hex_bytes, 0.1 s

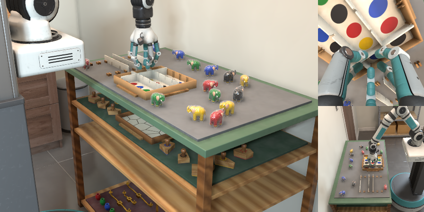R -58 444 1515, 1 100 3, -52 -2 85, 28, tips 0 -23 146, 25 -8 147, 13 17 147, -13 17 146, -26 -8 147. Base. Camera 522, 0 38 92, 100 0 0

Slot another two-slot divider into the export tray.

8419147EC8067FE9D7D258008008007F38097FE8008008008008008008108087FF800800800
